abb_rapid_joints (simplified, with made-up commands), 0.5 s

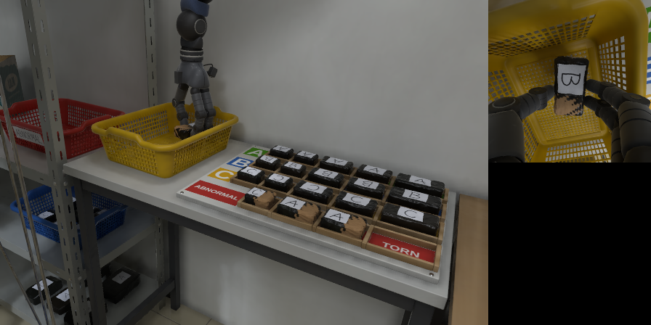R joints 84 25 -120 107 -60 -14 -89, 626 -70 69, 0 1 -100, -20 -98 -1, 48, tips 0 -35 176, 15 35 178, -15 35 178. Torso joints 891. Base. Camera -123 -772 398, 76 52 -39, 59 -81 5
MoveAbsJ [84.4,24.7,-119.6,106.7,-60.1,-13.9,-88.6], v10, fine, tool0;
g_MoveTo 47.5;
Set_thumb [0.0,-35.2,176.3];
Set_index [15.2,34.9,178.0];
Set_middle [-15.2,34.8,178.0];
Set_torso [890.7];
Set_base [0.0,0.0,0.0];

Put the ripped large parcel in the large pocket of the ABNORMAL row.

MoveAbsJ [89.1,33.7,-117.5,115.1,-64.5,-12.2,-72.5], v200, fine, tool0;
g_MoveTo 32.5;
Set_thumb [0.0,-27.0,174.3];
Set_index [15.2,28.1,176.9];
Set_middle [-15.2,28.0,176.9];
Set_torso [889.3];
Set_base [0.0,0.1,0.0];
